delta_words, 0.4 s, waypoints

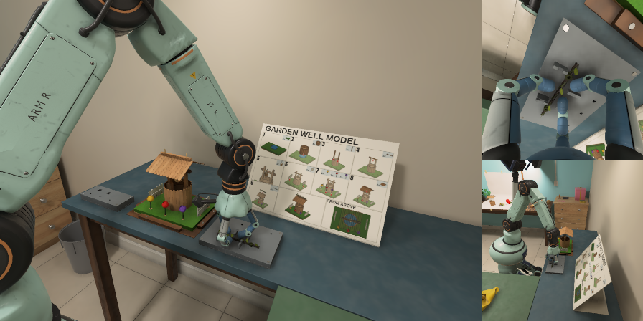R -4 434 515, 0 100 0, 41 0 91, 26, tips 0 -21 133, 18 10 133, -18 11 133. Base. Camera 454, 2 37 93, 100 -4 0

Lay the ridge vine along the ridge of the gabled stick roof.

R down 3 open 1t500500500i501500500m500501500 B500500500
